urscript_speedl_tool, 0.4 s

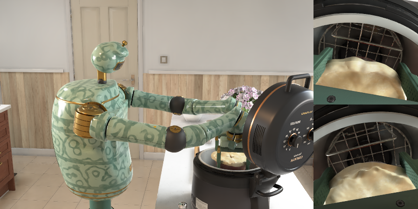R 307 570 1327, 0 100 10, -99 -1 11, 102. L 323 569 1459, 0 99 -11, 99 -1 -10, 102. Base. Camera 792, 0 23 97, 100 0 0

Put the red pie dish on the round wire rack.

speedl(in_tool([0.013, -0.001, 0.120, 0.00, 0.00, 0.00]), a=5) # right
rq_move(23) # right
speedl(in_tool([0.014, 0.000, 0.117, 0.00, 0.00, 0.00]), a=5) # left
rq_move(24) # left
set_base([0.000, 0.000, 0.000])
